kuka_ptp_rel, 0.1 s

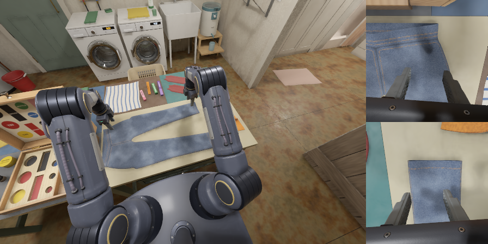R joints -10 63 -30 59 7 61 77, 628 -241 891, 0 0 -100, -100 -9 0, 52. L joints -13 57 -37 72 13 54 70, 584 272 890, 0 0 -100, 100 -8 0, 52. Torso joints 554. Base. Head -16 56. Camera 43 -20 1556, 54 -16 -83, -28 -96 0

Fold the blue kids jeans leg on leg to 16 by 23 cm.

R: PTP_REL {A1 0.18, A2 1.00, A3 -0.20, A4 -1.84, A5 0.38, A6 1.02, A7 1.66}
L: PTP_REL {A1 0.73, A2 0.56, A3 -0.02, A4 -1.42, A5 0.39, A6 0.71, A7 0.75}
